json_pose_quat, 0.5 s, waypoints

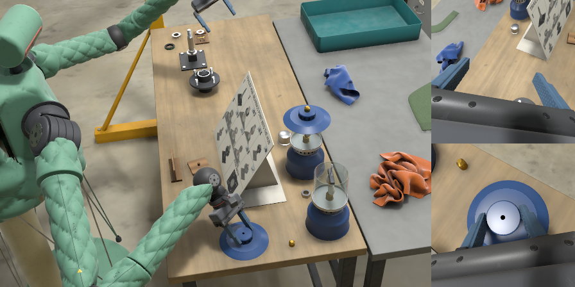R 478 -686 34, 23 -57 -79, -92 -38 0, 56. L 837 29 351, 19 -72 -66, -95 3 -31, 110. Camera -62 -1667 1388, 33 68 -65, 86 -50 -8
{"right": {"position": [0.478, -0.686, 0.034], "rotation": [0.179, 0.786, -0.527, 0.269], "gripper": 0.056}, "left": {"position": [0.837, 0.029, 0.351], "rotation": [0.176, 0.590, -0.696, 0.370], "gripper": 0.110}}

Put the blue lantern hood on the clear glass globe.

{"right": {"position": [0.478, -0.686, 0.052], "rotation": [0.184, 0.785, -0.525, 0.273], "gripper": 0.050}, "left": {"rotation": [0.176, 0.589, -0.696, 0.371]}}
